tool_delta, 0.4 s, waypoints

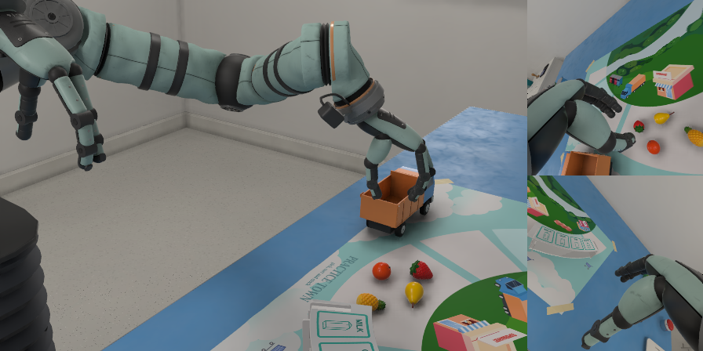R -183 185 507, 0 100 0, 80 0 -60, 81, tips 13 -10 103, 18 89 104, 3 90 105. L 171 334 724, -1 100 1, -100 -1 1, 34, tips 13 -17 104, 18 -63 105, 4 -65 105. Camera 486, 0 40 92, 100 0 0

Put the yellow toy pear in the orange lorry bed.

R500500500500500500500 L523468569501501479507t499505500i500497500m500499500
